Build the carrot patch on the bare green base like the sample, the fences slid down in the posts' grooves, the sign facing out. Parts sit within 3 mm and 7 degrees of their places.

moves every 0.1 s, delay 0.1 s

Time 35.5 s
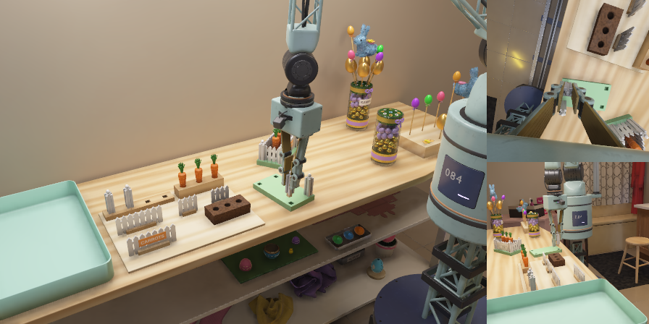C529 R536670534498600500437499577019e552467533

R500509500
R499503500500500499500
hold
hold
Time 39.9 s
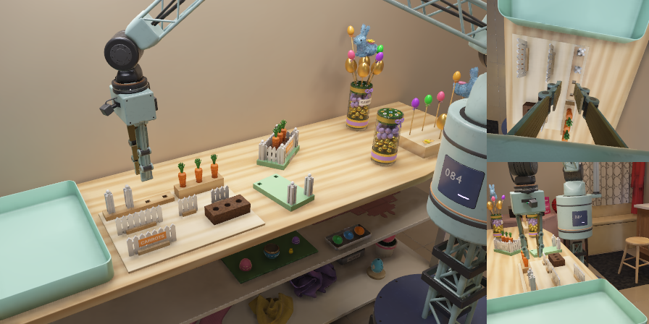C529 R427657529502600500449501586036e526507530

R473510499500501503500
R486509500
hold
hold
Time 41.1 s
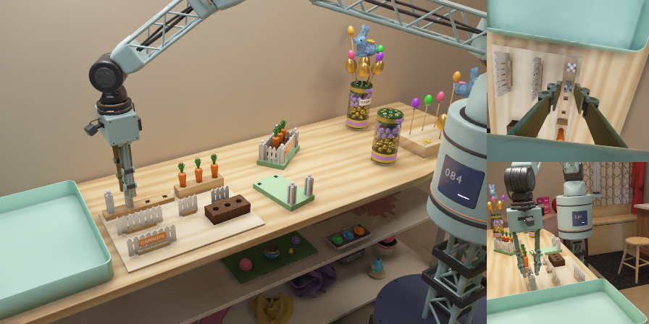C529 R417671528501600500450500587036e518526530

R500508500
hold
hold
R500499500500500501465
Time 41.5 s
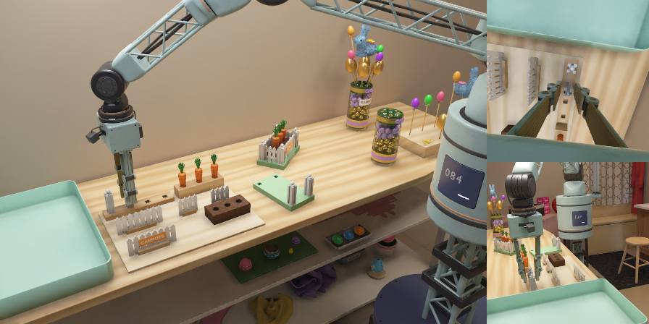C529 R416676528500600500450500587036e517530530

hold
hold
hold
hold
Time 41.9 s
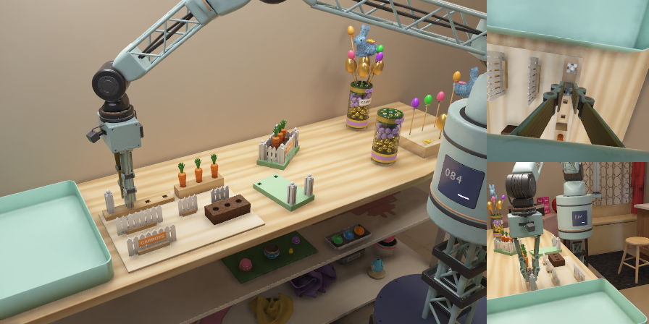C529 R416676528499600500450499587020e517529530

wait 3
R500493500
R500483500
R501466500
R502455501
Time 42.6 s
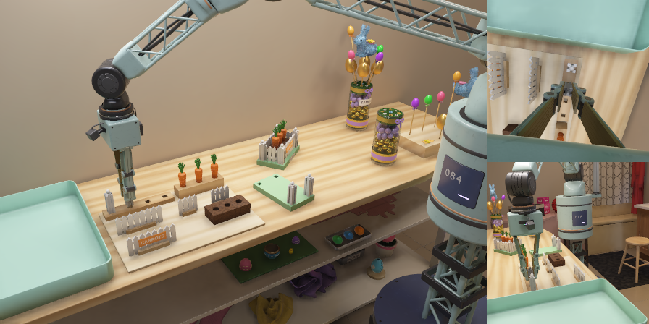C529 R416673528499600500450499587019e518527530

R508448503500499499500
R515450506
R526457510500498498500
R536466514
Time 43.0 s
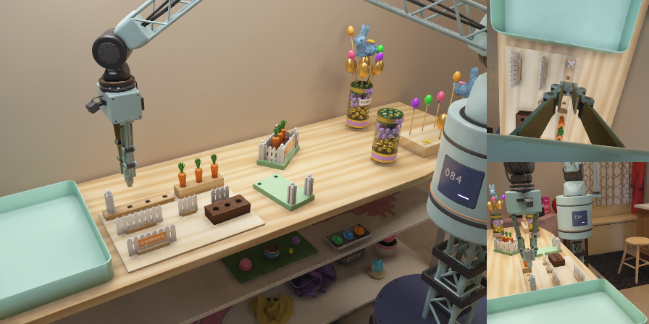C529 R420653529498600500449499586019e524510531

R544481517500498498500
R550491520
R551498521500498498500
R551500521
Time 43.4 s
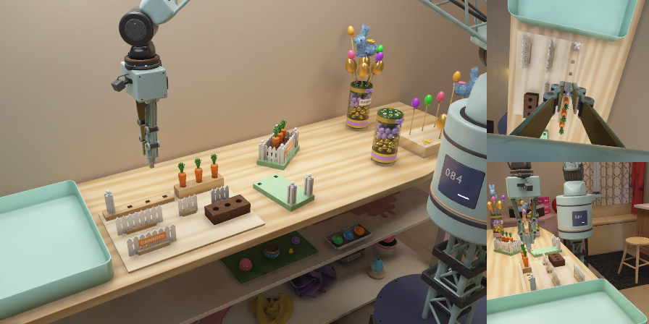C529 R434644535497600500447498585019e535490535

R552500520500498497500
R552500520
R551500520500498497500
R551500520
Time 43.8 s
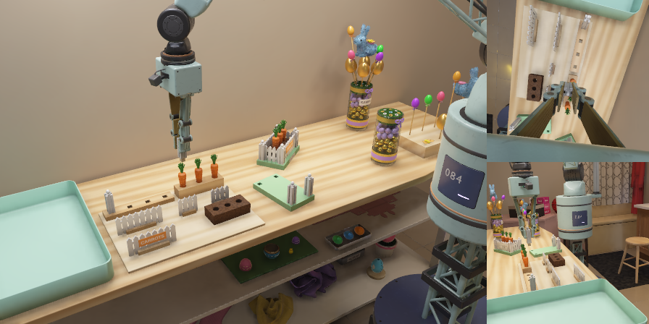C529 R456643544497600500445499583019e545476540

R551500521500498498500
R551500521500498498500
R551500520501498498500
R550500520501498497500
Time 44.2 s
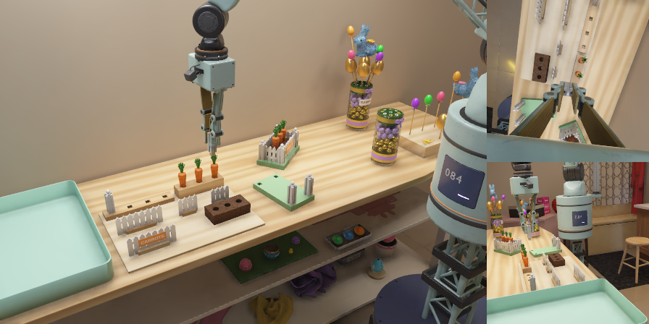C529 R477643552497600499443499582019e554465546

R551500520501498497500
R551500521
R551502520500498498500
R550504520
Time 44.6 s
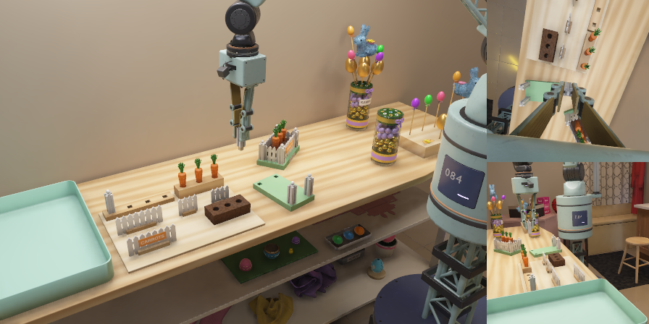C529 R501643562498600500440499580019e563457552

R547514519
R541526516501499498500
R530539512501498498500
R520547508501498498500
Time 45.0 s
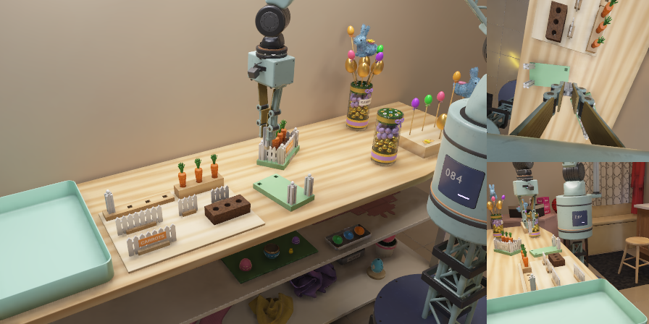C529 R521649570498600499439499579019e567455559

R511548505
R506543502500499499500
R503531501
R501519500
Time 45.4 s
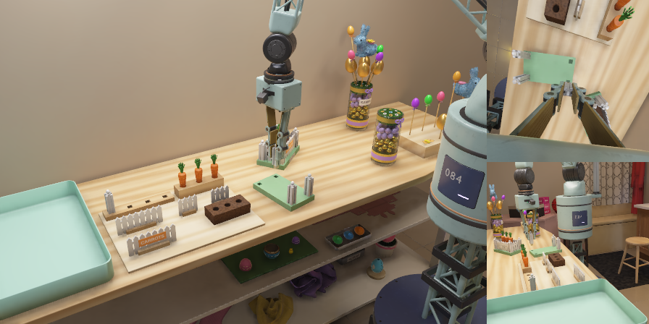C529 R527668572500600500437501578019e555469565

R500508500
hold
R500500500
hold
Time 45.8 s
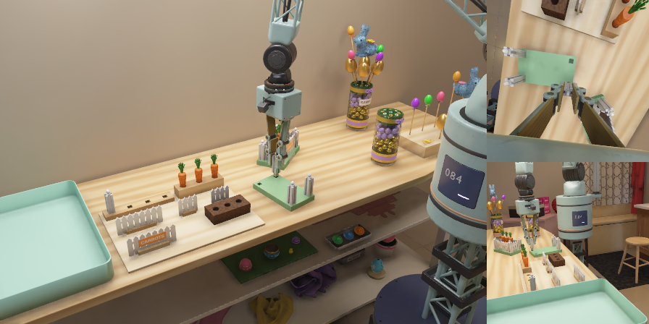C529 R527673572500600500437500577019e551473566

hold
R500501500
R500503500
R500506500
R501507500
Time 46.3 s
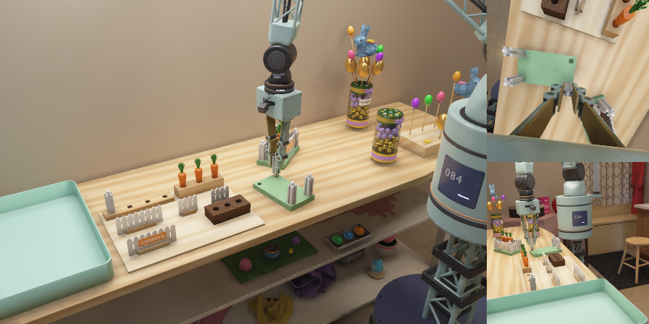C529 R527674572500600500437500577019e551474566

R500508500
R500508500
R500505500
R500502500
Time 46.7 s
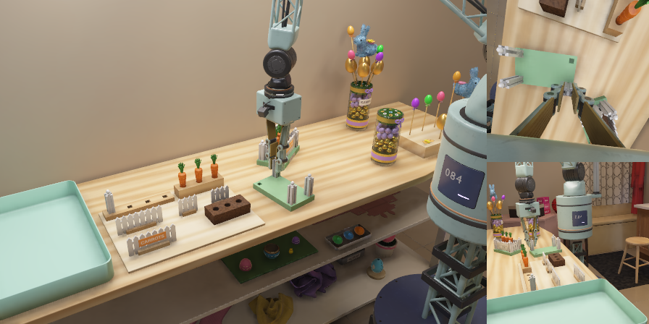C529 R527677572500600500437500578019e549476567

hold
hold
R500500500
hold
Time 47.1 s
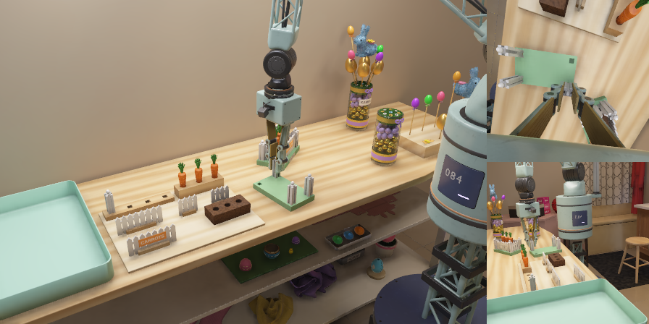C529 R527677572500600500437500577019e549477567

hold
hold
R500500500500500500511
hold
hold
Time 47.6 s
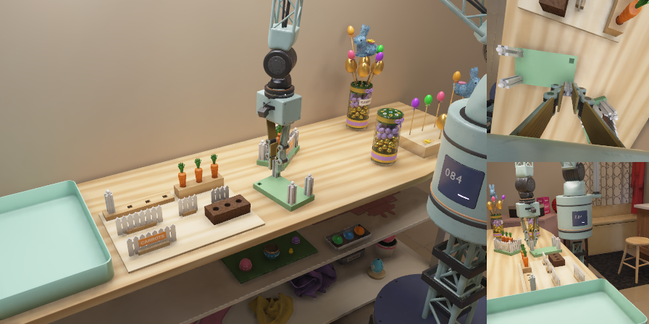C529 R527677572500600500437500577019e549477567

hold
hold
hold
R500497500
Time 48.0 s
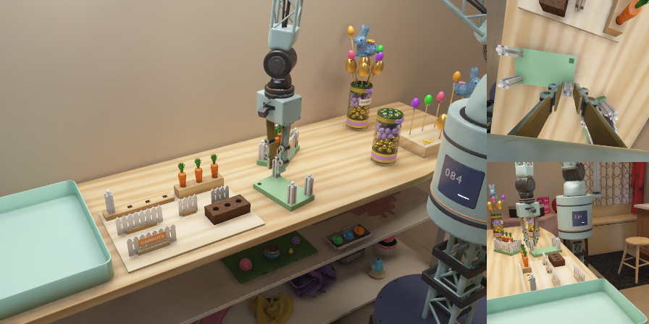C529 R527677572500600500437500578031e549477567

R500490500
R500479500
R500464500
R496455498
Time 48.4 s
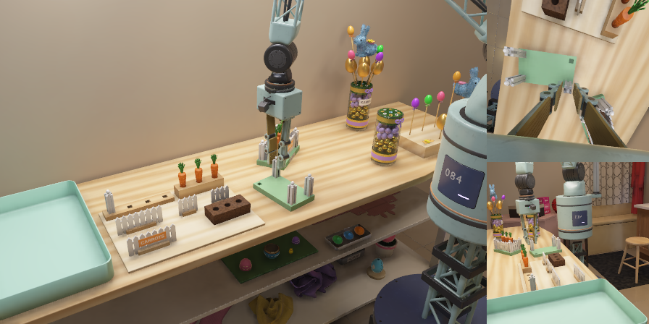C529 R527671572500600500437500577031e551473566

R486454494
R472464489500501499505
R459478483
R451490480500501500500
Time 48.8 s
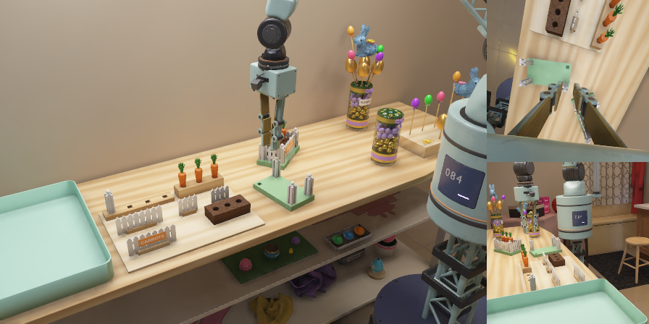C529 R520654569499600500438500578032e562460560

R447499479500502500500
R447501478
R447501478500502501500
R448501479499502502500
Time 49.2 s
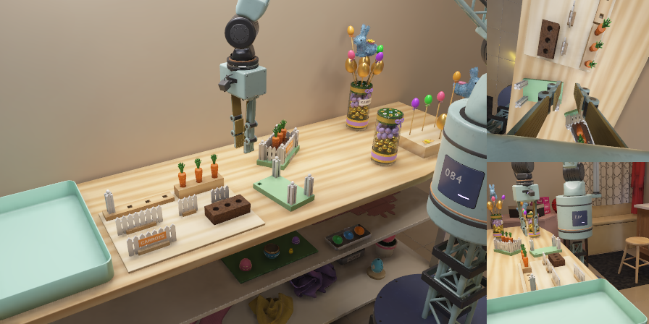C529 R498652560501600501439500579036e556464552

R448501479499502502500
R448502479499502502500
R447502478500502502500
R448501479500502502500
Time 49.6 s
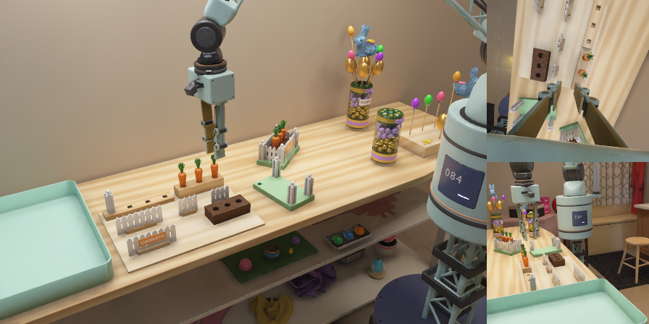C529 R479652552502600500442501581036e548473545

R448501478500502503500
R448501478499502503500
R449502479499502502500
R448502479499502502500
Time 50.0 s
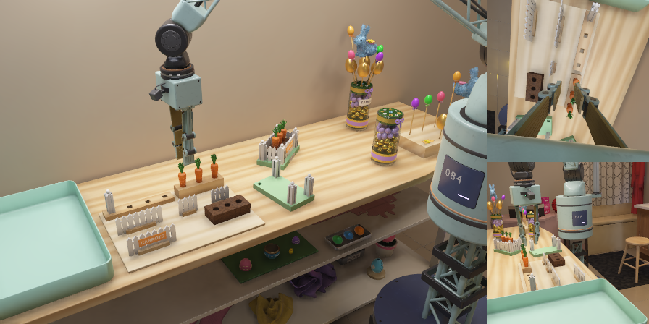C529 R455652542502600500445501583036e539484539

R448502479500502503500
R448502479500502503500
R448502479
R447503479499502503500
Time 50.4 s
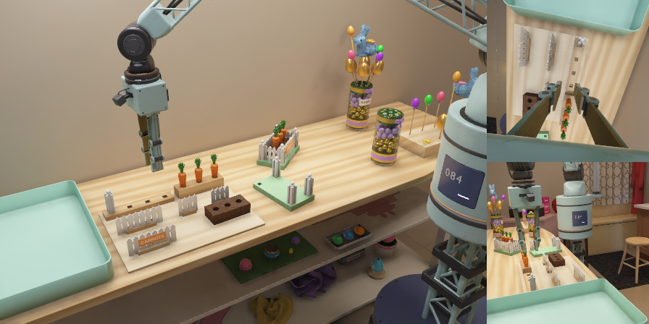C529 R433653533502600501447501585036e530498533

R448503479
R450507479500502503500
R454513481
R464517486500501502500
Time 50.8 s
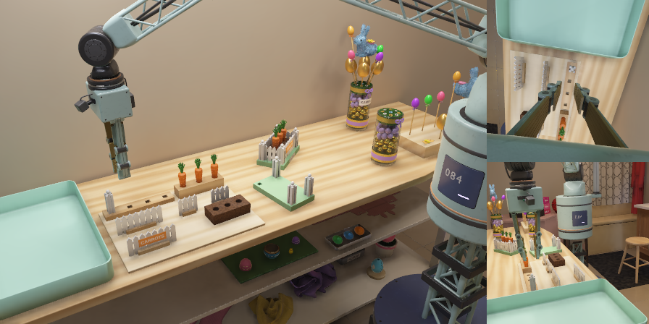C529 R413654524502600501449500586036e521519528

R478518493499501502500
R490514497499501503500
R497508499
hold
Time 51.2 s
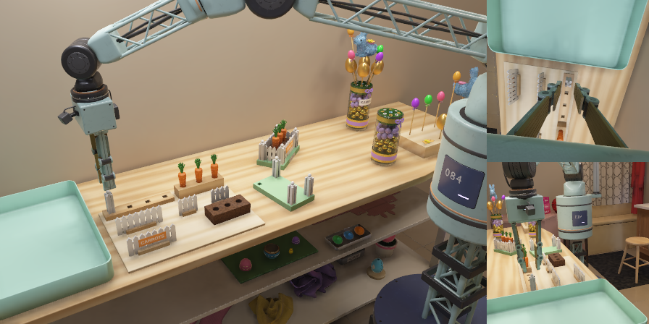C529 R405660521502600500450500587036e515536526

hold
hold
R500508500
R499518500
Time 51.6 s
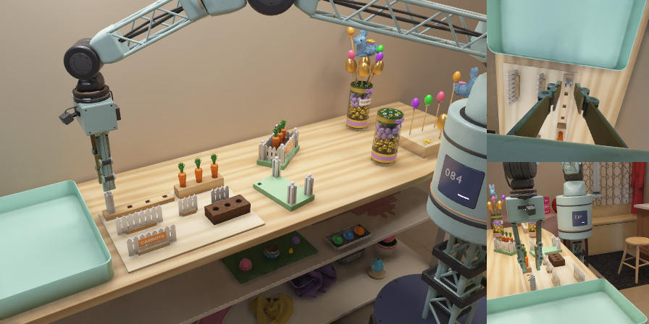C529 R405660521500600500450500587036e516534526

R499531501
R499536501
R500531500
R499520500
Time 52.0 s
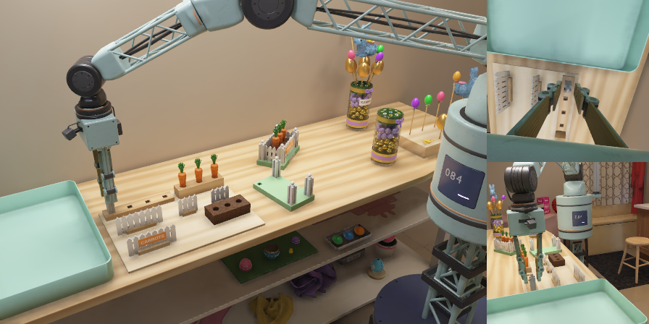C529 R404673522500600500450500587036e514542526

R500508500
hold
hold
R500499500500500500465
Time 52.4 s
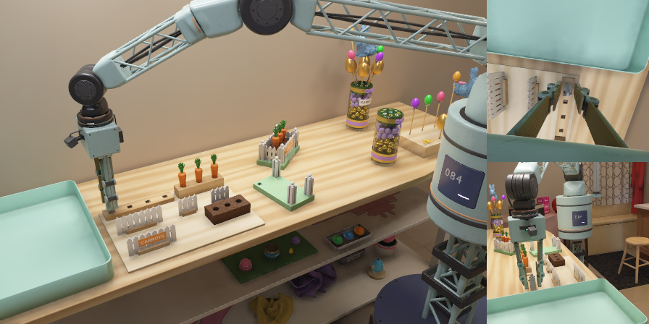C529 R404676521500600500450500587036e513545526

hold
hold
hold
hold
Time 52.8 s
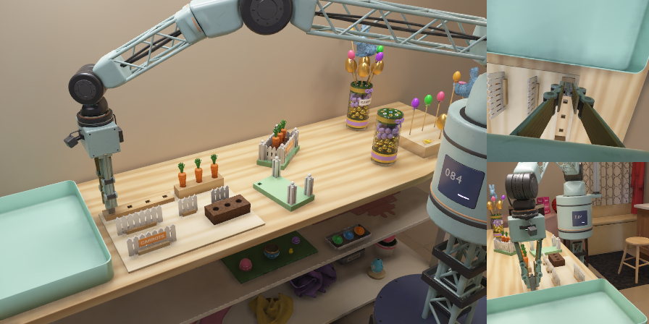C529 R404676521500600500450500587019e513545526

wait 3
R500492500
R500481500
R501464500
R504453501500499500500
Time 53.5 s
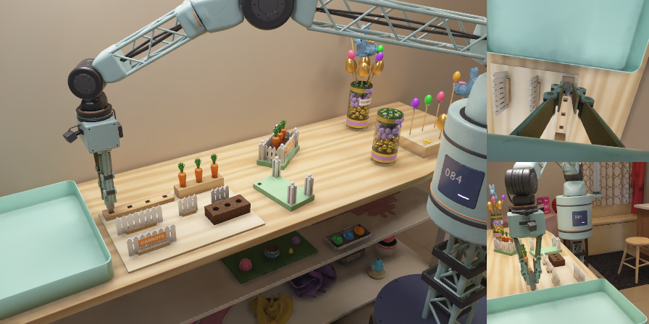C529 R404673521499600500450500587019e514542526

R510446504
R518448507500498499500
R530459511
R540470514500498498500
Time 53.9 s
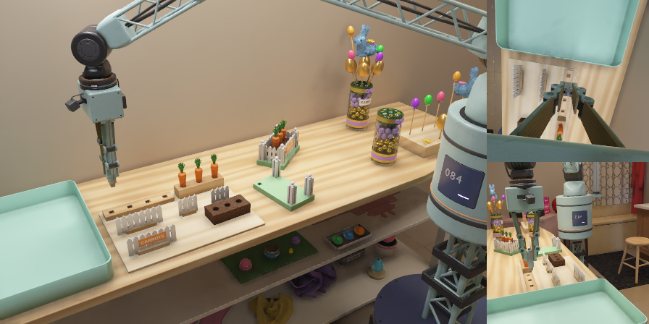C529 R408652523498600500449499586019e519522527

R547484517500498498500
R552492519
R554499520500498497500
R555500520
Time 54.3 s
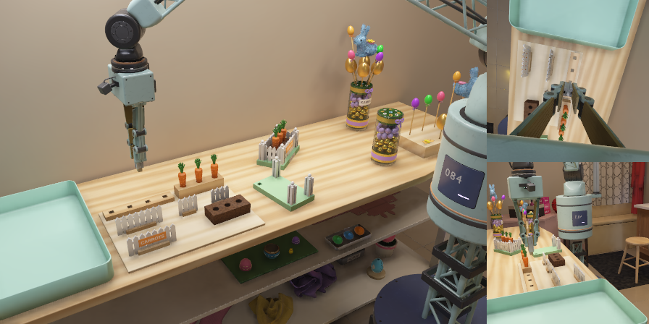C529 R430644531497600500447499584019e530498531

R554500520501498497500
R554500520501498497500
R554500519500498497500
R554500519500498497500
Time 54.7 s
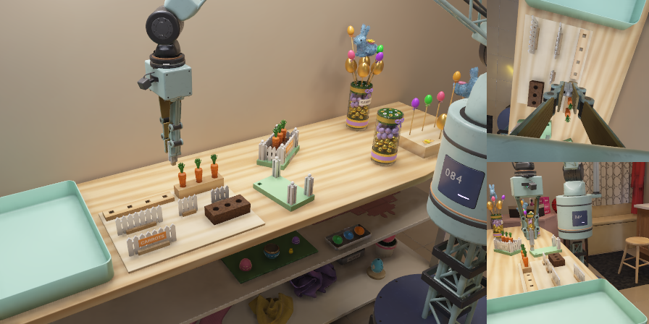C529 R453644539497600500444498583019e541481536

R554500520500498497500
R554500520500498498500
R554501520500498498500
R555500520501498497500
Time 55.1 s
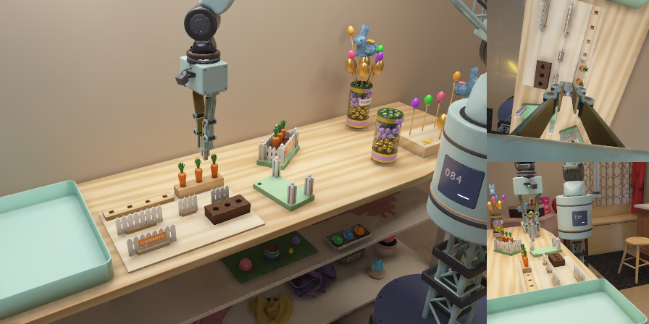C529 R475644547497600499441499581019e551469541

R554500520501498497500
R553502519501498497500
R550511519
R547522517500498498500
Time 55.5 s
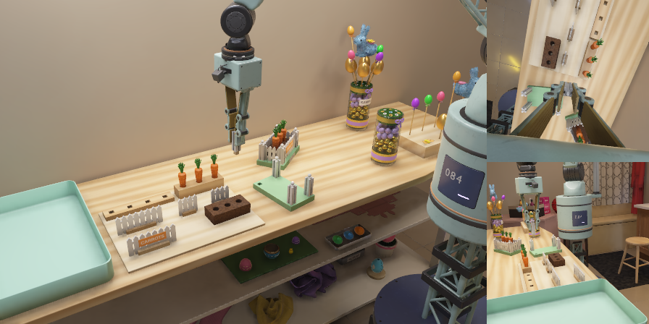C529 R498644555497600500439499579019e560459547

R536536514500498498500
R526546510
R514550506501499498500
R507547503501498499500
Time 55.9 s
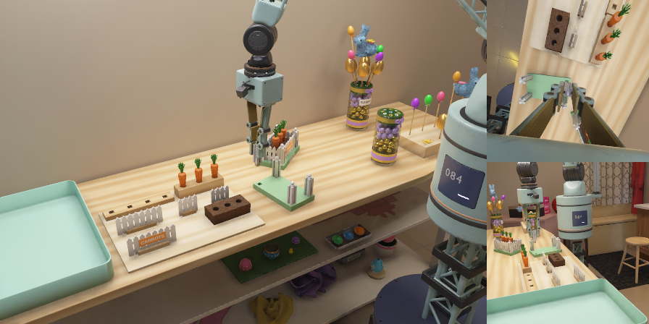C529 R512660561499600499438500578019e557464553

R503535500
R501522500
R501510500
hold
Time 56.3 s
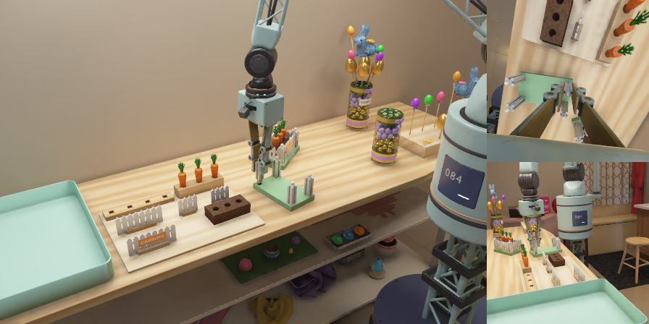C529 R513673561500600500436500577019e547475555

R500500500
hold
hold
R500501500
R500502500
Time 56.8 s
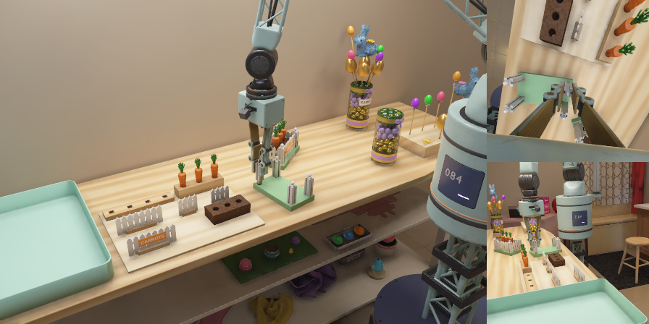C529 R513673561500600500436500577019e547476555

R500504499
R500506499
R500508500
R500509500
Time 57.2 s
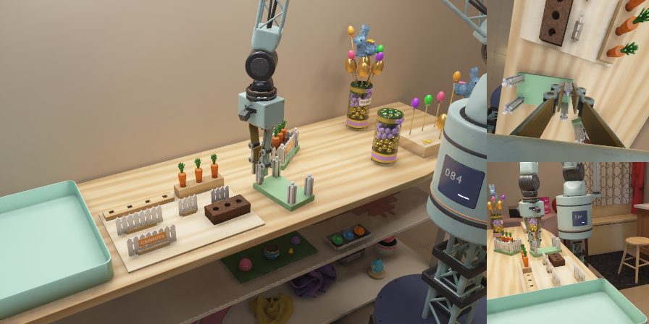C529 R513675561500600500436500577019e546477555

hold
R500502500
hold
hold
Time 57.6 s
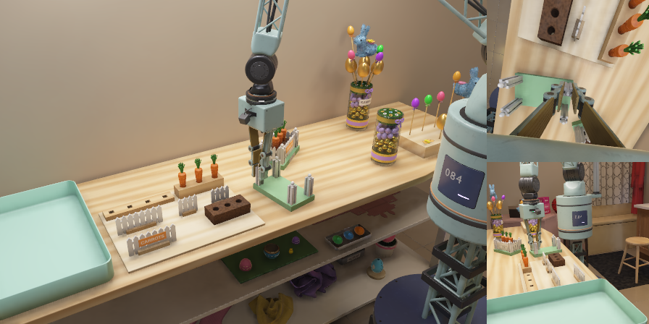C529 R513677561500600500436500577019e544479555

R500500500500501500511
hold
R500500500500500500500
hold
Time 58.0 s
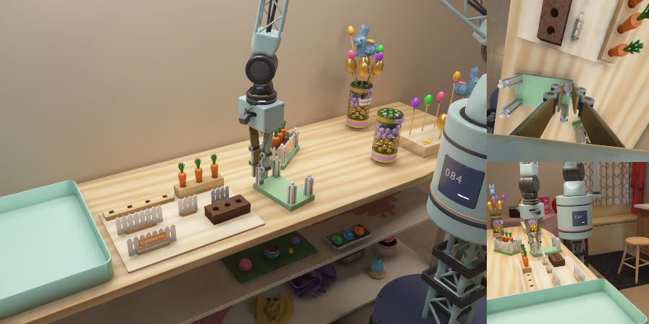C529 R513677561500600500437500578019e544479555

hold
hold
hold
R500493500
R500484500
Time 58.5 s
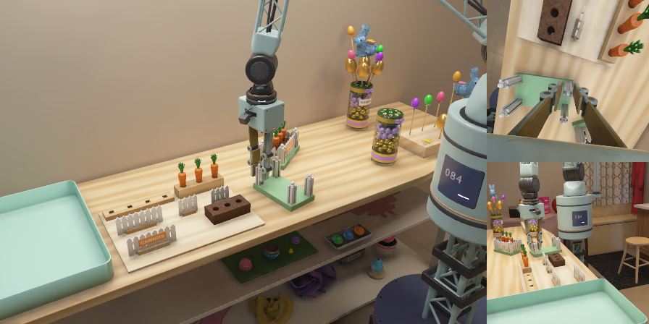C529 R513677561500600500437500577031e544479555

R500468500
R499458499
R491461488500501500500
R480474474500502499540
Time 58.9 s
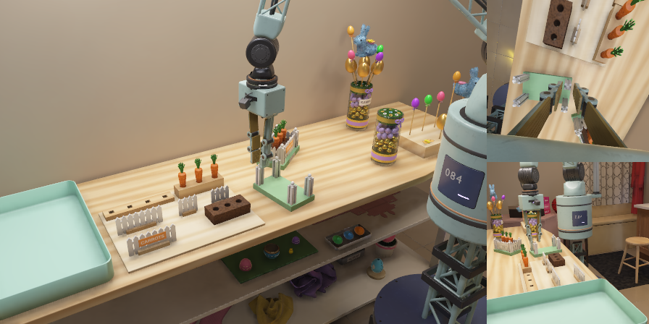C529 R513663561499600500437499578031e552469554

R471491463500503499540
R467502458500504499540
R467509457500504500537
R467512457499504500500
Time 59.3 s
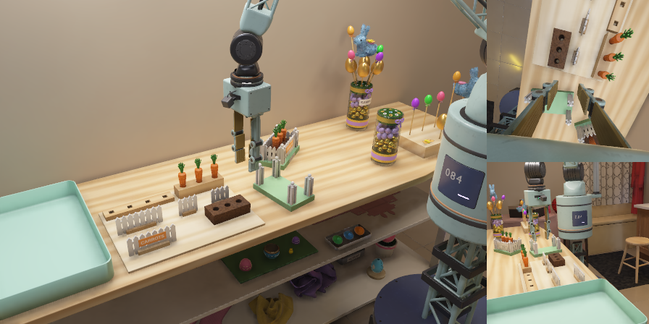C529 R501660545500600501441499581062e552467543

R467512457499504501500
R467513457499504501500
R470515460499503502500
R474517466498503502500
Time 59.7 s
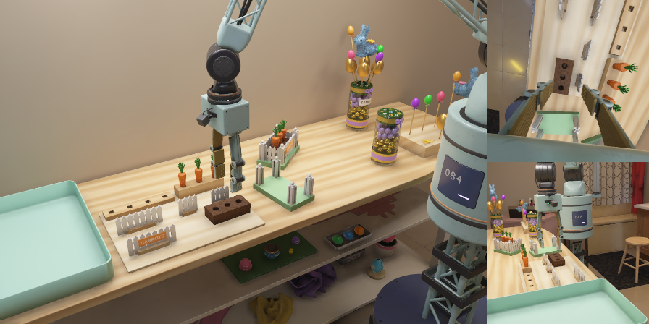C529 R487665527501600502446499584078e545476529

R482517478
R491515489
R498508496499500502500
R500503499
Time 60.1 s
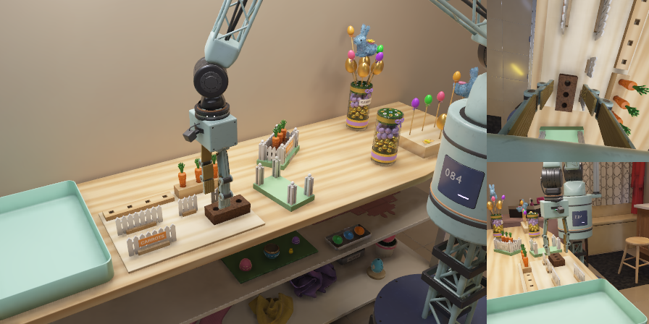C529 R481671519501600501448500585078e539484523

hold
hold
hold
R500505500
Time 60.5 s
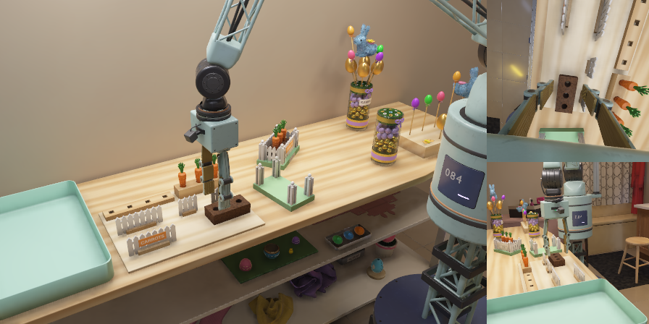C529 R481671519499600500448499585078e539484523

R500510499
R499518499
R499521499
R500518500
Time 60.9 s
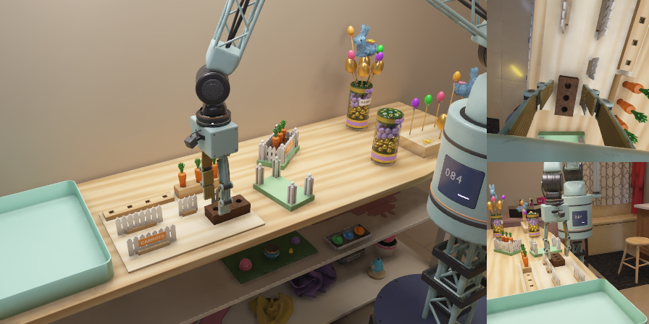C529 R481677519500600500448500585078e537487522

R500512500
hold
hold
R500500500
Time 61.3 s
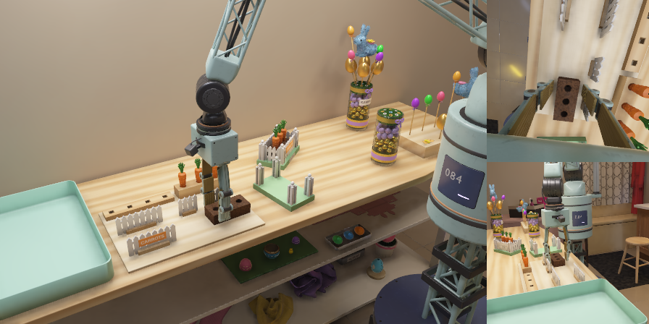C529 R481681519499600500448499585078e534491522

R500500500500500500475
hold
hold
hold
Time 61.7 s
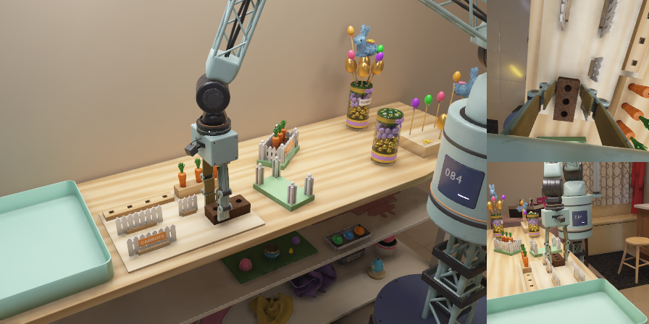C529 R481681519499600500448499585061e534491522

hold
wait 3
R500492500
R500482500500501500500
R502470502500508500500
